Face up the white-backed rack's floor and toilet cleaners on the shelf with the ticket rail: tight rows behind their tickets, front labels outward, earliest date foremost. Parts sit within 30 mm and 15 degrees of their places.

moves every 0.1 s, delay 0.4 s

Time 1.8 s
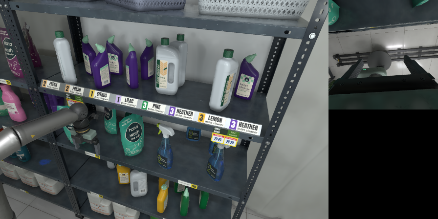C534 R414688431500600500594500466110e362630356

hold
R503498497501500500500
R509494493502500499500
R517489488503499499500
R524484483505499498500
R529480478506499498500
R532479476506498497500
R533479476506498497500
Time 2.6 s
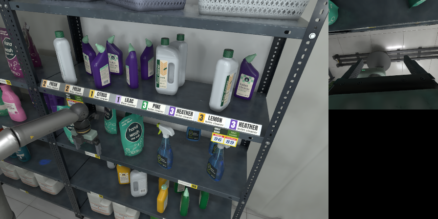C534 R417686429501600502594500467110e362630355

R533478476507499498500
R532479477507499498500
R530480478506499497500
R525483481504499498500
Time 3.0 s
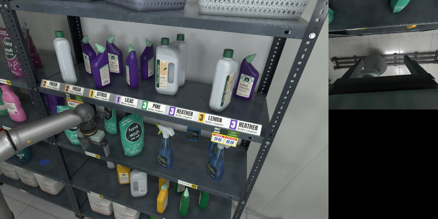C534 R430677419504599511595500469110e362630352

R518489487503499499500
R510494493502499499500
R504497497501500499500
hold
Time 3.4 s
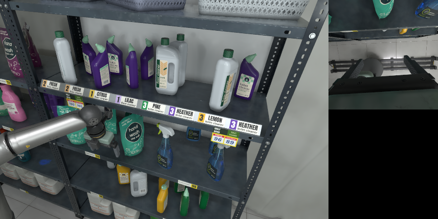C534 R445667410506597522596500471110e364630353

hold
hold
hold
R500500501
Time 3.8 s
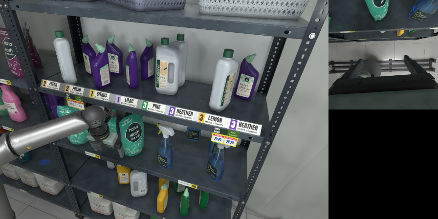C534 R449665407507597524596500472110e366630354

R500499503
R501498505500500499500
R502497506
R503496508500499499500
R504495510500499499500
R505494511500499499500
